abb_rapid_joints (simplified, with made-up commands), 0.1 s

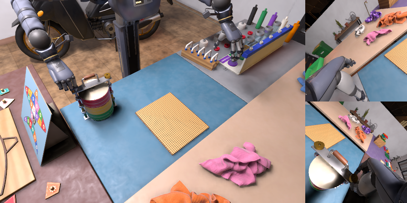R joints 71 109 -85 109 100 -40 -13, 388 -535 226, -1 0 -100, 99 15 -1, 15, tips 15 26 124, 16 66 125, 7 45 69, -10 42 62, -22 41 55. L joints 68 29 -56 95 41 -91 50, 630 126 293, 0 0 -100, -100 0 0, 96, tips 15 12 123, 21 -106 124, 4 -106 125, -13 -107 122, -28 -104 102. Torso joints 718. Base. Camera 1056 -576 818, -53 37 -76, 56 83 1
T_ROB_R: MoveAbsJ [71.3,108.8,-85.2,108.6,99.6,-39.9,-13.4], v10, fine, tool0;
T_ROB_R: g_MoveTo 14.8;
T_ROB_R: Set_thumb [14.8,25.5,124.3];
T_ROB_R: Set_index [15.7,66.0,124.6];
T_ROB_R: Set_middle [6.8,44.7,69.0];
T_ROB_R: Set_ring [-9.6,42.4,61.6];
T_ROB_R: Set_little [-21.7,40.9,55.4];
T_ROB_L: MoveAbsJ [68.5,28.7,-55.8,94.7,41.5,-90.9,49.7], v10, fine, tool0;
T_ROB_L: g_MoveTo 96.0;
T_ROB_L: Set_thumb [15.1,12.0,123.1];
T_ROB_L: Set_index [21.1,-105.7,124.2];
T_ROB_L: Set_middle [4.0,-106.2,125.3];
T_ROB_L: Set_ring [-12.5,-106.9,121.6];
T_ROB_L: Set_little [-28.1,-104.4,102.2];
Set_torso [717.9];
Set_base [0.0,0.0,0.0];

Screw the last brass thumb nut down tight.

T_ROB_R: MoveAbsJ [71.3,108.8,-85.2,108.6,99.6,-39.9,-13.3], v20, fine, tool0;
T_ROB_R: g_MoveTo 19.8;
T_ROB_R: Set_thumb [12.4,22.6,124.2];
T_ROB_R: Set_index [17.7,70.0,124.6];
T_ROB_R: Set_middle [6.8,44.6,68.2];
T_ROB_R: Set_ring [-9.7,42.4,61.8];
T_ROB_R: Set_little [-21.3,40.9,55.0];
